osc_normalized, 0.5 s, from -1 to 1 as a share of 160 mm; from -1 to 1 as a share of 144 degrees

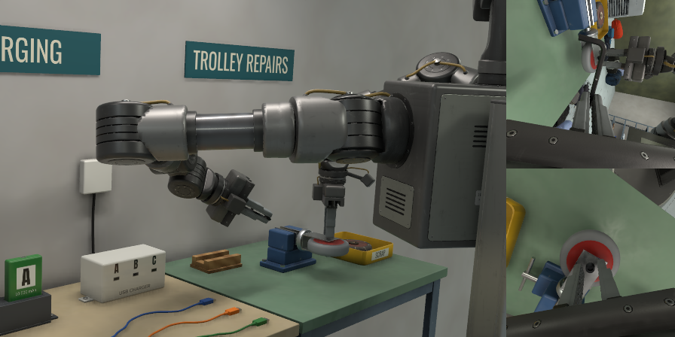R 493 106 965, 0 0 -100, -97 26 0, 22. L 424 293 1022, 15 -88 -44, -15 -46 87, 6. Base. Camera -1016 755 1352, 95 -28 -15, -28 -96 6

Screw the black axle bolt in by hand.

[0.001, 0.005, -0.001, 0.001, 0.003, 0.397, 1.00, -0.443, -0.409, 0.115, -0.153, 0.083, 0.024, 0.99, 0.000, 0.000, 0.000]
